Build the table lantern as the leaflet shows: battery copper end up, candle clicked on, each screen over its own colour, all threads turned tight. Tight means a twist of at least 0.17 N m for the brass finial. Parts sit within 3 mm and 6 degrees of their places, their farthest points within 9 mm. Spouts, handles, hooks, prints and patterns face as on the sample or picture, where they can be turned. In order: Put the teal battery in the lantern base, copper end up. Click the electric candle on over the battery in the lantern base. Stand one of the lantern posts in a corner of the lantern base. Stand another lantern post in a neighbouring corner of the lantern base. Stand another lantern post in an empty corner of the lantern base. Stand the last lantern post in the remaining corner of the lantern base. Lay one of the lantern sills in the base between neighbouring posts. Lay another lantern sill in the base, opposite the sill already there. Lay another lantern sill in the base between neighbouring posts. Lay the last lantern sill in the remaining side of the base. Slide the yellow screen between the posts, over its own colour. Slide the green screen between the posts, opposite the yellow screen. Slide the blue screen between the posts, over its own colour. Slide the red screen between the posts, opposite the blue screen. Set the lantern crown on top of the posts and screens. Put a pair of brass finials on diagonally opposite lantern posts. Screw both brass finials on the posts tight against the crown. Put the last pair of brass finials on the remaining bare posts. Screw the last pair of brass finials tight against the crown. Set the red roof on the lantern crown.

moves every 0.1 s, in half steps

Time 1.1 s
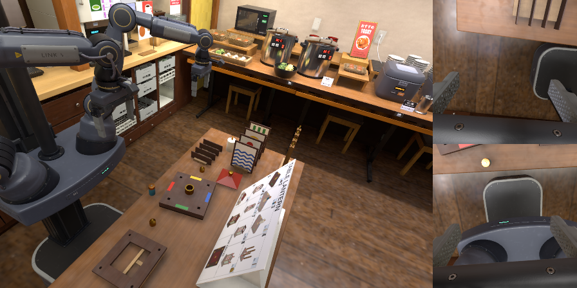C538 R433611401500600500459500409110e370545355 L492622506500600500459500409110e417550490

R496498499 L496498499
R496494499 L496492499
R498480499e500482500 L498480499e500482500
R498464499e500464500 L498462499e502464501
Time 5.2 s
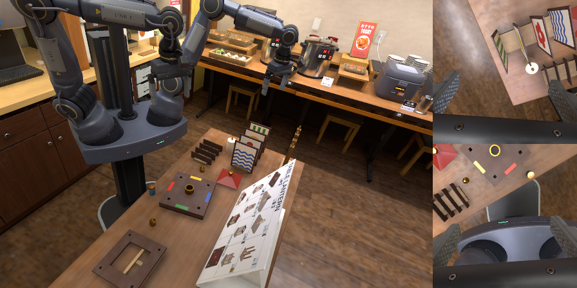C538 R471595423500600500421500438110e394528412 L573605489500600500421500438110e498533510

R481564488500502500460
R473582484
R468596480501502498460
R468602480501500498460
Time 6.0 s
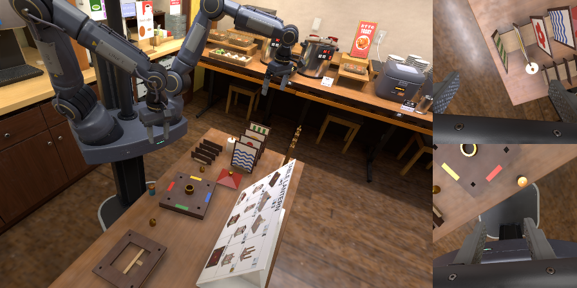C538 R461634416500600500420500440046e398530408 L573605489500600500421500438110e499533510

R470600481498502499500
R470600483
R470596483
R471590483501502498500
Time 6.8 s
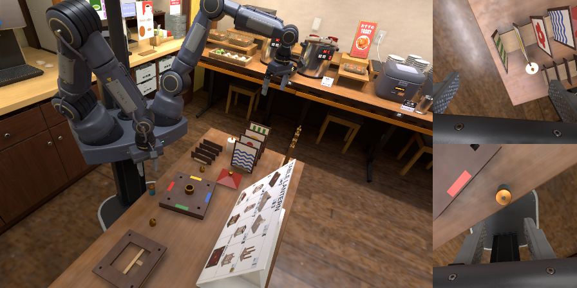C538 R452667410500600500419500441046e418538403 L573605489500600500421500438110e498533510

hold
hold
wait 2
R496498499
hold
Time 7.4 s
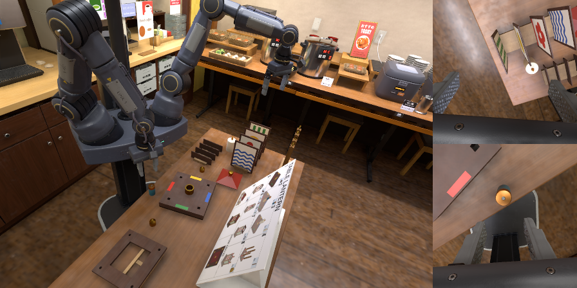C538 R452667410500600500419500441046e418538403 L573605489500600500421500438110e498533510

hold
hold
R501514496
R507528490
R511540484
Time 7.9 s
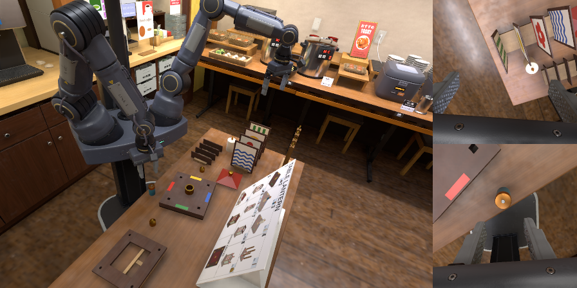C538 R452670409500600500419500441046e421540402 L573605489500600500421500438110e498533510

R511544484
R507540490
R504534493
R499532496
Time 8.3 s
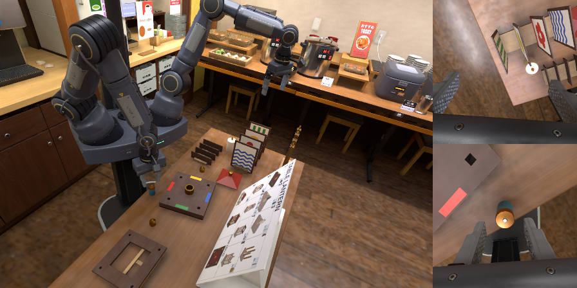C538 R455679406500600500419500441046e430546401 L573605489500600500421500438110e498533510

R498530499
R498530501
R498526501
R498516499
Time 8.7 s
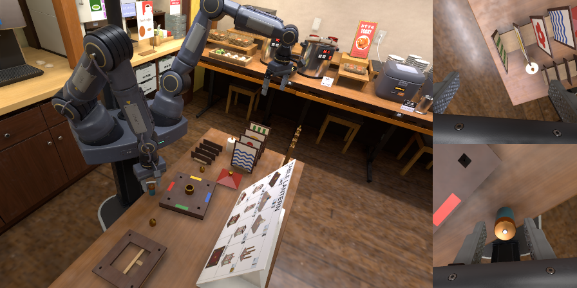C538 R455685406500600500419500441046e437551402 L573605489500600500421500438110e498533510

hold
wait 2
R498498501500500500476
hold
hold
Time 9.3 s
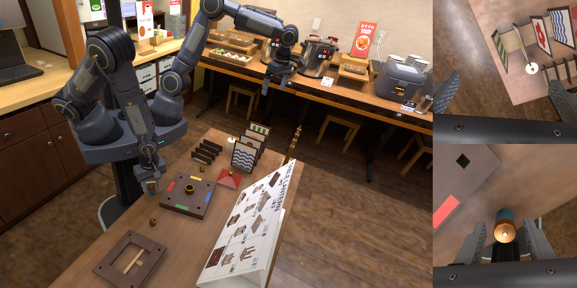C538 R455686406500600500419500441046e437551402 L573605489500600500421500438110e498533510

hold
hold
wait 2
R498500499500500500496
hold
